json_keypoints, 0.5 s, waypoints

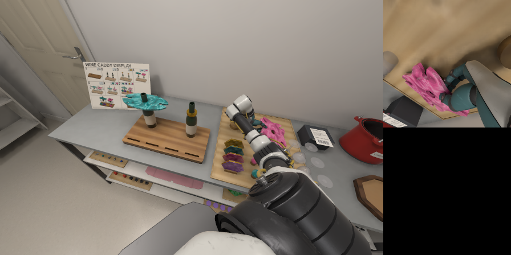R 258 -705 65, -63 -74 -23, 15 18 -97, 3, tips 16 38 124, 23 58 124, 7 55 124, -10 43 56, -22 42 51. Base. Head -35 45. Camera 83 -53 622, 54 -40 -74, -57 -82 3
{"arm": {"points": [333.7, -615.8, 93.6, 256.7, -707.0, 76.5, 260.2, -702.8, 54.2], "thumb": [16.4, 38.2, 124.0], "index": [23.0, 57.7, 124.0], "middle": [7.2, 54.6, 124.5], "ring": [-10.0, 42.9, 56.0], "little": [-21.9, 41.8, 51.1]}, "base": [0.0, 0.0, 0.000], "head": [-0.608, 0.784]}

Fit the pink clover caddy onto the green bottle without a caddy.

{"arm": {"points": [336.1, -612.4, 104.3, 259.6, -704.4, 117.7, 259.3, -704.8, 97.8], "thumb": [16.3, 57.5, 115.8], "index": [22.9, 52.7, 122.0], "middle": [5.2, 45.4, 120.4], "ring": [-10.1, 43.3, 55.8], "little": [-21.4, 41.5, 51.1]}, "base": [-0.1, 0.1, 0.000]}
